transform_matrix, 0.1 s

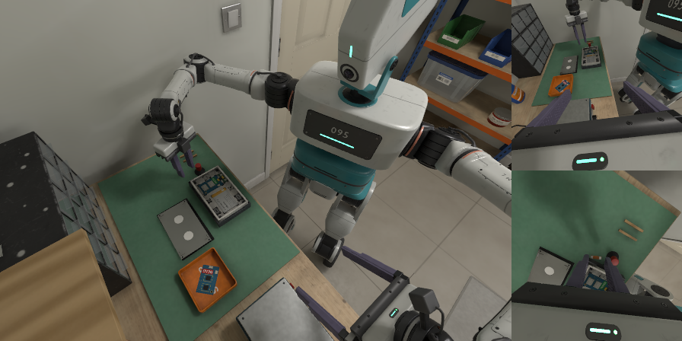R 364 -423 958, 0 0 -100, -100 1 0, 39. L 481 115 1099, -29 -76 -58, -94 35 0, 128. Base. Camera 680 64 1648, -51 -32 -80, -53 85 0
right matrix: -0.008 -1.000 0.003 0.364 -1.000 0.008 -0.001 -0.423 0.001 -0.003 -1.000 0.958; gripper: 0.039
left matrix: -0.202 -0.936 -0.290 0.481 -0.539 0.353 -0.765 0.115 0.818 0.002 -0.575 1.099; gripper: 0.128
base: 0.000 0.000 0.000

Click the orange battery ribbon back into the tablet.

right matrix: 0.003 -1.000 0.001 0.364 -1.000 -0.003 -0.002 -0.424 0.002 -0.001 -1.000 0.942
left matrix: -0.201 -0.935 -0.292 0.482 -0.539 0.355 -0.764 0.115 0.818 0.004 -0.575 1.099
